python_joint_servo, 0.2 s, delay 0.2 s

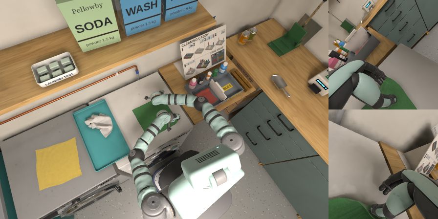R joints 70 30 -73 62 73 -105 143, 607 -198 27, 0 0 -100, 52 -85 0, 32, tips 13 17 104, 18 61 105, 3 62 105. L joints 64 4 -65 70 90 -65 -10, 395 -180 26, 0 0 -100, 9 100 0, 33, tips 13 -17 105, 18 -62 106, 4 -62 105. Torso joints 300. Base. Camera 130 175 1234, 29 -26 -92, -59 -81 4
right.servo_j([1.219, 0.516, -1.271, 1.079, 1.279, -1.841, 2.497])
right.gripper.move(0.032)
right.move_thumb(0.013, 0.017, 0.104)
right.move_index(0.018, 0.061, 0.105)
right.move_middle(0.003, 0.062, 0.105)
left.servo_j([1.119, 0.073, -1.134, 1.219, 1.564, -1.141, -0.173])
left.gripper.move(0.033)
left.move_thumb(0.013, -0.017, 0.105)
left.move_index(0.018, -0.062, 0.106)
left.move_middle(0.004, -0.062, 0.105)
torso.move(0.300)
base.move(0.000, 0.000, 0.000)

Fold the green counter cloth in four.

right.servo_j([1.222, 0.518, -1.268, 1.080, 1.282, -1.844, 2.494])
right.gripper.move(0.034)
right.move_thumb(0.013, 0.015, 0.104)
right.move_index(0.017, 0.064, 0.105)
right.move_middle(0.003, 0.064, 0.105)
left.servo_j([1.125, 0.071, -1.133, 1.221, 1.565, -1.144, -0.165])
left.move_thumb(0.013, -0.015, 0.105)
left.move_index(0.018, -0.063, 0.106)
left.move_middle(0.004, -0.063, 0.105)
